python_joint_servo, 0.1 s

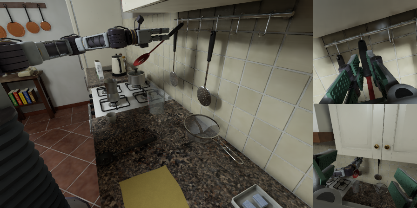R joints 83 15 -26 124 -111 74 50, 372 80 735, 39 92 -7, 86 -39 -31, 112. L joints 95 101 -88 121 4 -65 -95, 556 668 489, 70 71 4, 71 -71 2, 18. Torso joints 470. Camera 801 -90 535, -32 81 -48, 94 35 -3
right.servo_j([1.453, 0.265, -0.458, 2.156, -1.942, 1.298, 0.880])
right.gripper.move(0.112)
left.servo_j([1.666, 1.761, -1.533, 2.109, 0.063, -1.137, -1.661])
left.gripper.move(0.018)
torso.move(0.470)

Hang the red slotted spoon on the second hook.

left.servo_j([1.668, 1.752, -1.523, 2.093, 0.104, -1.135, -1.689])
left.gripper.move(0.000)
